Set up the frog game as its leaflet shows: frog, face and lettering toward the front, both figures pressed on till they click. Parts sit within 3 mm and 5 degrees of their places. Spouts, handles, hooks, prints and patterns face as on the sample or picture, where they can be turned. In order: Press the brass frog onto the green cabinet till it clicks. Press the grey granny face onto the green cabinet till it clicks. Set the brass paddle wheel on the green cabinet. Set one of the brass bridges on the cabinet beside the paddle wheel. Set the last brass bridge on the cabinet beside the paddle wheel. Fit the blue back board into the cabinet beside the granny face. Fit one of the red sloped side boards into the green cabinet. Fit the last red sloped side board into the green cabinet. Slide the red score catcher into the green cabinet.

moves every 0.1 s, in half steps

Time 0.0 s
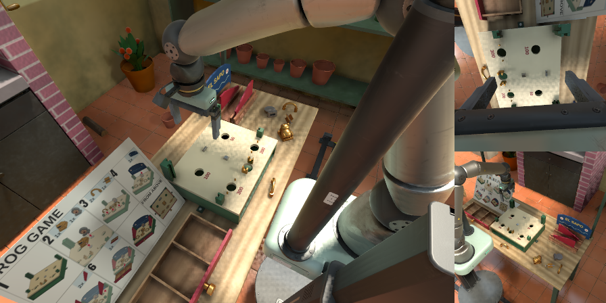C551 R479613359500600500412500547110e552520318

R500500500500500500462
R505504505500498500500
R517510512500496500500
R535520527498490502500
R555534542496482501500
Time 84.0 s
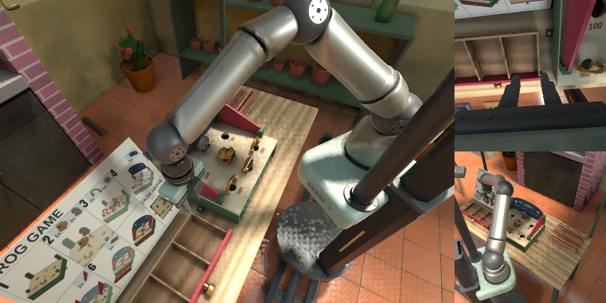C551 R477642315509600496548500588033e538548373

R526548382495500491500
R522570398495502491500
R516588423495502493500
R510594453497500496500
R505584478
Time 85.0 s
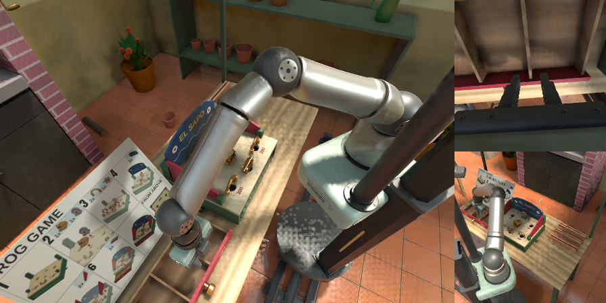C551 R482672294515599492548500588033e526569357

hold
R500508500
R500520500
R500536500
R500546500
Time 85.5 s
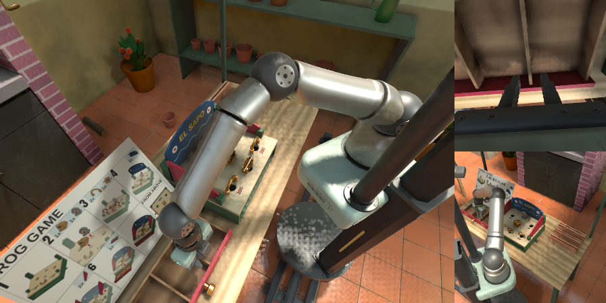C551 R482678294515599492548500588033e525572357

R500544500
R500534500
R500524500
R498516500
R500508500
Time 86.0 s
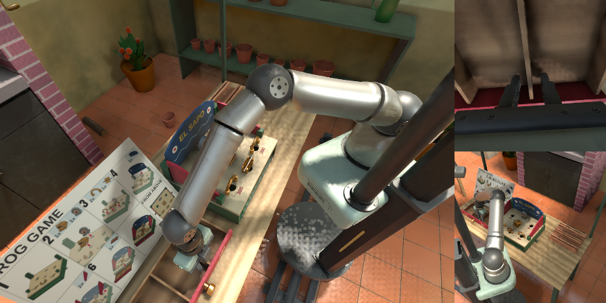C551 R482685294515599492548500588033e523577355

hold
R500500500
R500500500498500500468
hold
R500500500500500500500
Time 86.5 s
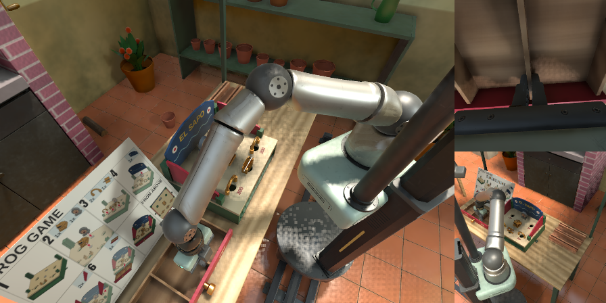C551 R482685294515598491548500588005e523577356

hold
hold
hold
R500484500
R500464500
R500428500
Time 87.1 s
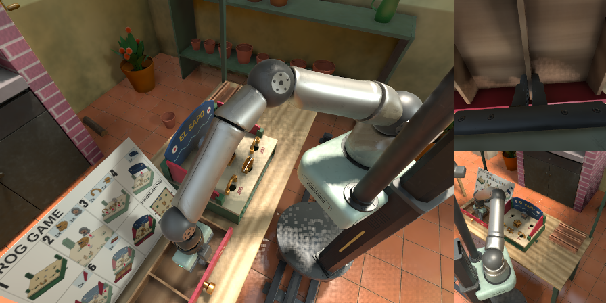C551 R482680294515598492548500588006e523575356

R500398500
R508378503
R521376507
R548394517
R577420527500498500500
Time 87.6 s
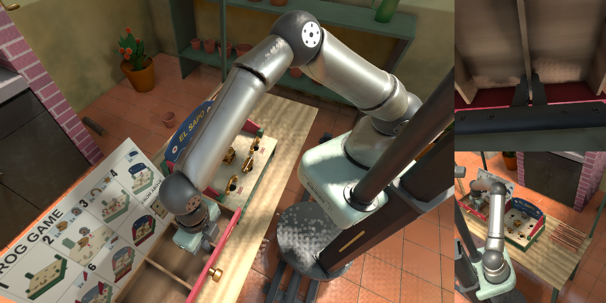C551 R490649297515599492548500588006e533555362

R602452536
R620478540e570420536
R624494541e571428528
R624500541e569438523
R616508540e562448518
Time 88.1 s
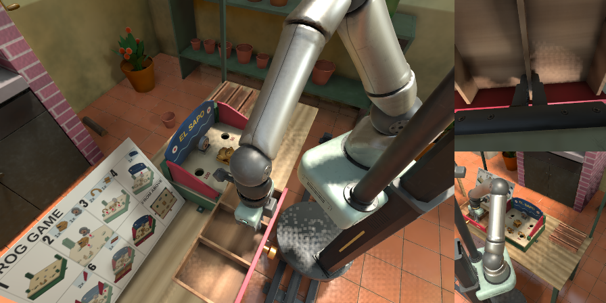C551 R522645308515599492547500588006e552533371

R604520536e551462511
R577538525
R546552516
R521546507
R508530501500498500500
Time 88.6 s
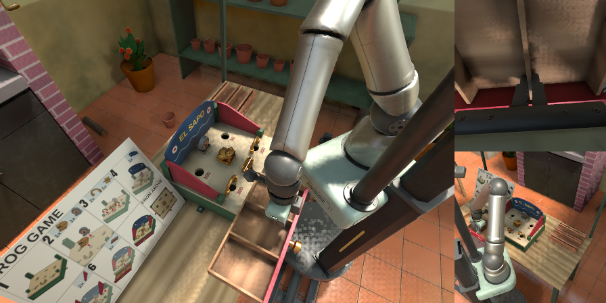C551 R538656313516598492547500588006e556530371

R500514500
hold
hold
hold
B502497500
B507489500
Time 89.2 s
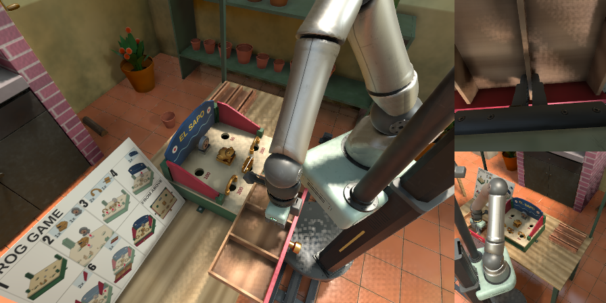C551 R538657313515598492547499588006e555531371

R502498500 B515477500
B523467500
R502498502498500502500 B529459501
B532454501
B533452500
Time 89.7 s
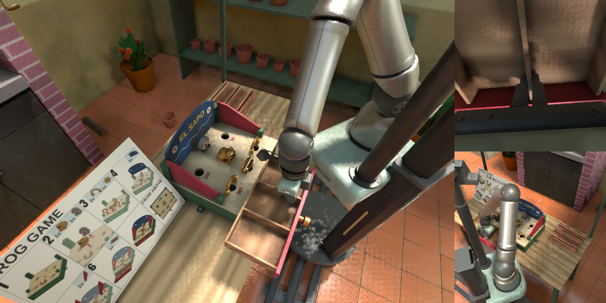C551 R549657333515599492547500589006e566531391

B532453500
B529458500
B524465501
B517475501
B510487500
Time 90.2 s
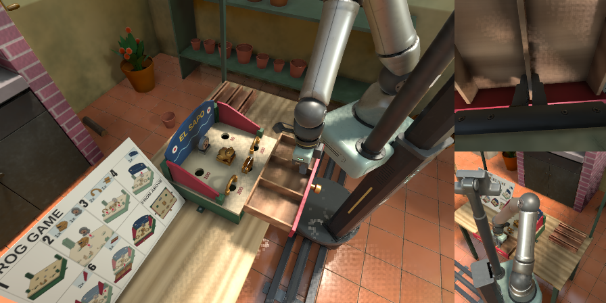C551 R561657356515599492546500589006e578531414

hold
hold
R500500498500500500500
hold
hold
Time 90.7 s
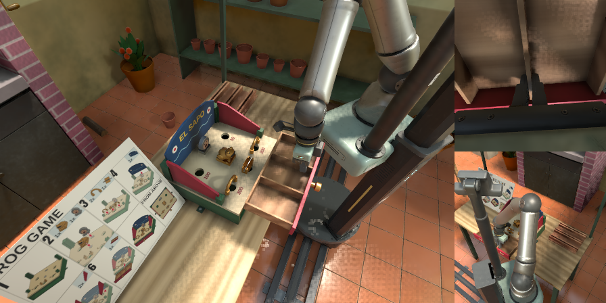C551 R561657357515598492547500589006e578531415

R500498500
hold
hold
hold
R500510500
R500526500
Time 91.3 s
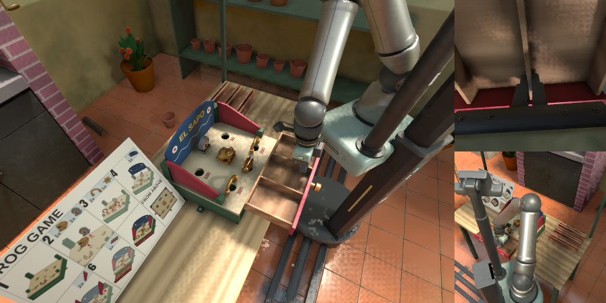C551 R562659357515598492547500588006e578532415

R502552502
R502572502
R502580500
R500576500
R500556502
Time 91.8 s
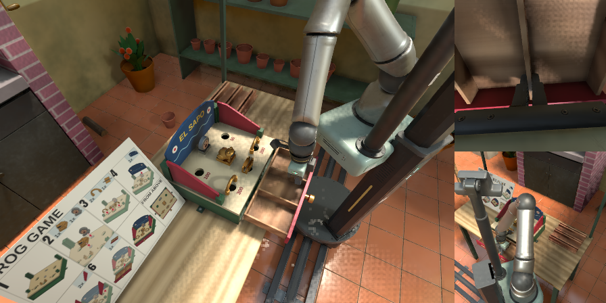C551 R562679357516598492546500589006e566542407

R502534502
R500514502
hold
R500498500
hold
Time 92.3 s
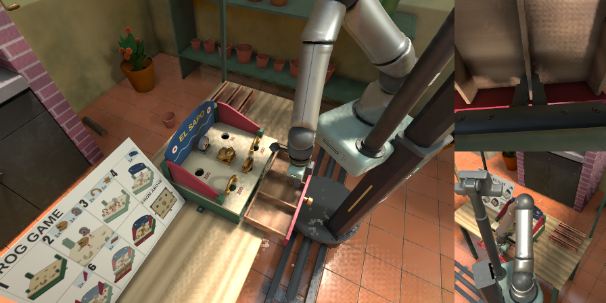C551 R562682357515598492547500589006e564545405

R498498500
R494498501
R492498503
R492498503
R489500505
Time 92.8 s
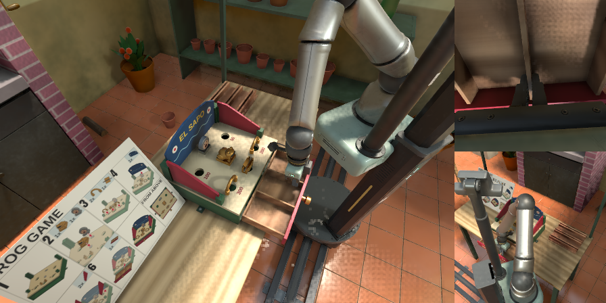C551 R560682358515598492547500588006e564545406

R489500505
R489498505
R491498505
R491500505
R494500503
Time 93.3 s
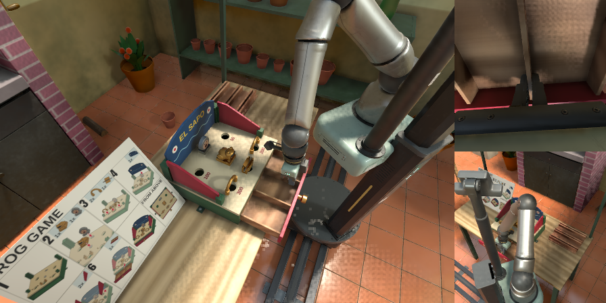C551 R558682360515598492547500588006e563546408

hold
R500498500
hold
R498498500
R489500505
R478500511
R463500521
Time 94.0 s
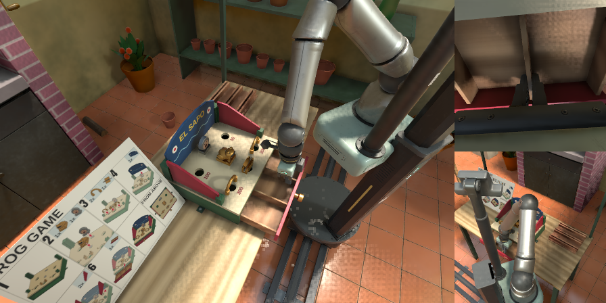C551 R554682361515598492546500589006e562547410

R450502528
R444502529498502502500
R448502527
R461502521
R476502513500500500539
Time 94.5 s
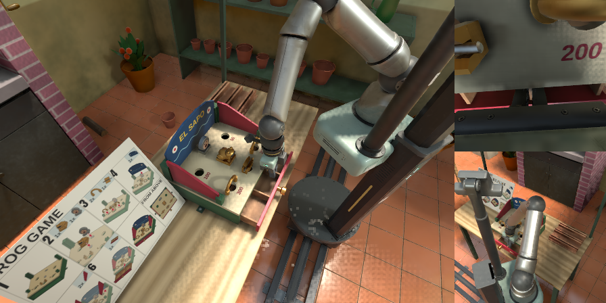C551 R541683368515598491547501588011e559552419

R487500506
hold
hold
R502498500
R500484500
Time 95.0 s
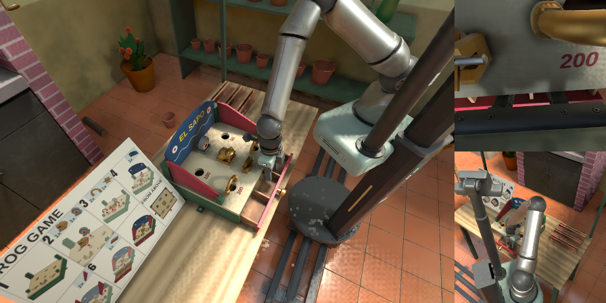C551 R540682369515598491547501588045e559552420

R500466498
R503446496
R506434489
R515450464500500498500
R522476438499500496500e505490464
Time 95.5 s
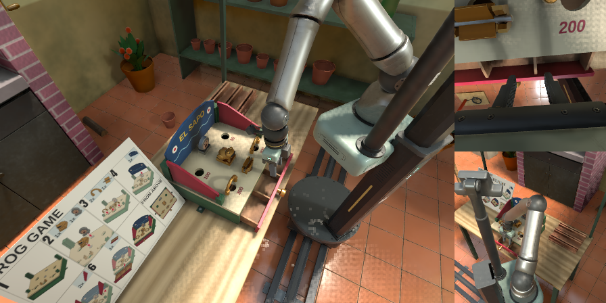C551 R543669363516598491547501588045e565544421

R526502429499500496500
R527520433499500496500
R518540454
R507554479
R503548494
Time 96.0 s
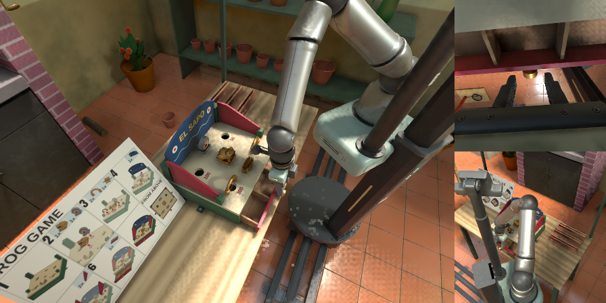C551 R547678350518598490547500588045e560550410

R500532500
R489514507501500504500
R476504513505500509500
R465500518506500513500
R459500521508500515500
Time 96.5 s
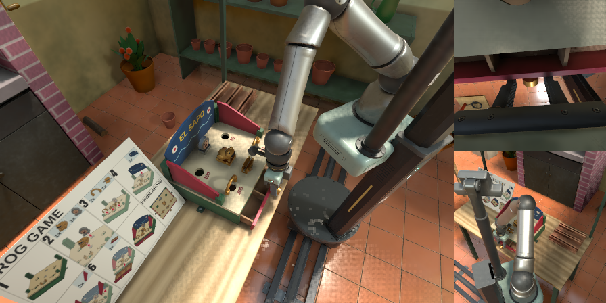C551 R542681354511599494547500588045e559551406

R459500523508500515500
R461500521506500513500
R470500516505500511500
R481500509505500507500
R487500506503500504500
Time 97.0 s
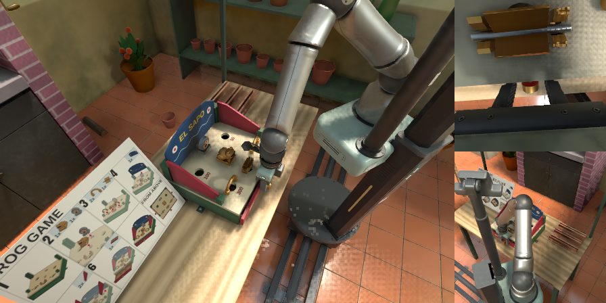C551 R533681358502600499547500588045e561549403

R489500507501500504500
R493500505
hold
hold
R506500497
R515498492
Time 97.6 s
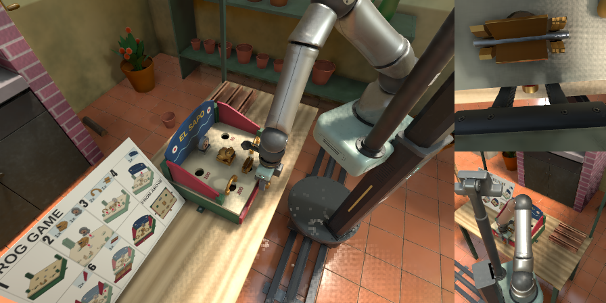C551 R533681358500600499547500588045e562548402

R515480492
R508454497
R511414493
R520384489500500500536
R526396487
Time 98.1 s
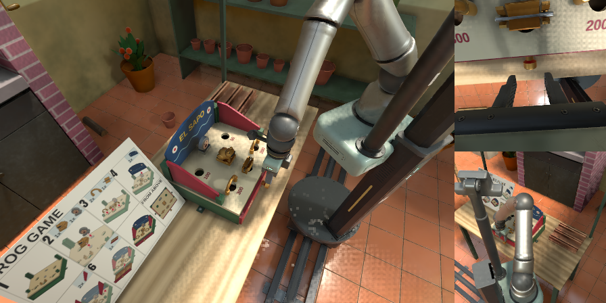C551 R537663356500600499547501588054e571537406

R522430489
R513468494
R504490499
hold
hold
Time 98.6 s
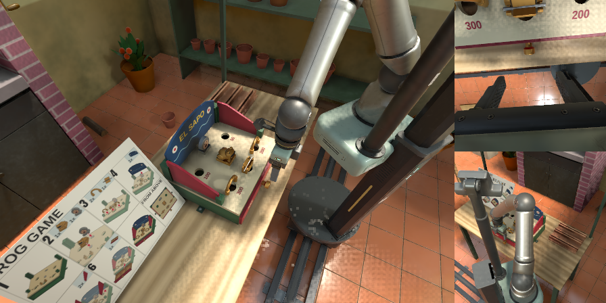C551 R540654354500600500547500588081e577532408

hold
hold
hold
hold
hold
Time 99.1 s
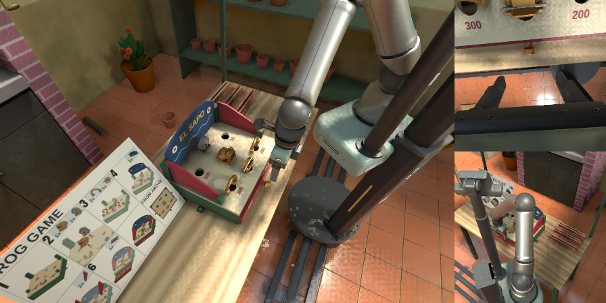C551 R540654354500600500547500588081e577532408

hold
hold
hold
hold
hold
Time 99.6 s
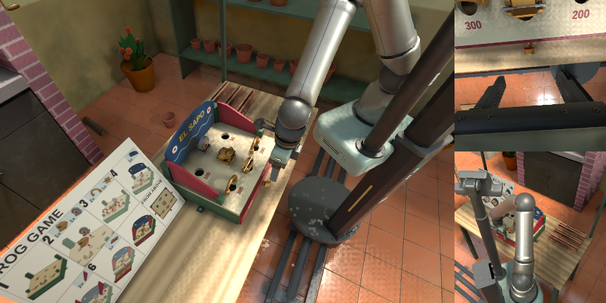C551 R540654354500600500547500588081e577532408

done
